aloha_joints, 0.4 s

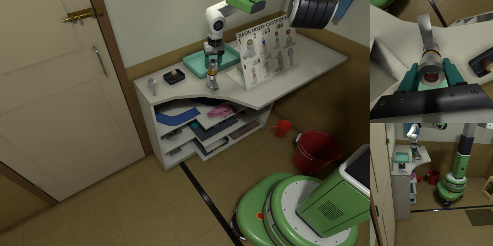R joints 49 86 -113 112 -103 70 -86, 700 34 935, 1 0 -100, 48 88 1, 54. Torso joints 519. Base. Camera 6 673 1587, 54 -35 -77, -58 -81 -4
[0.861, 1.502, -1.977, 1.950, -1.800, 1.216, -1.495, 0.58, 0.519, 0.000, 0.000, 0.000]

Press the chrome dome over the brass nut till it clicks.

[0.859, 1.490, -1.990, 1.938, -1.813, 1.207, -1.499, 0.48, 0.519, 0.000, 0.000, 0.000]
